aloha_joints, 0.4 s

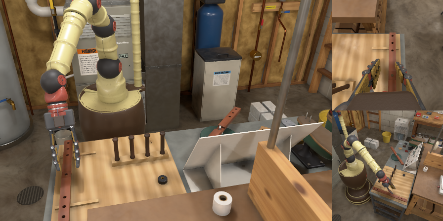R joints 38 6 34 82 23 34 -41, 613 -384 111, 47 -10 -88, -23 -97 -2, 48. Torso joints 41. Base. Camera 1447 -495 793, -73 44 -52, 51 86 1
[0.671, 0.104, 0.594, 1.426, 0.400, 0.596, -0.721, 0.37, 0.041, 0.000, 0.000, 0.000]

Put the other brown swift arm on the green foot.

[0.679, 0.145, 0.612, 1.416, 0.379, 0.525, -0.667, 0.37, 0.041, 0.000, 0.000, 0.000]
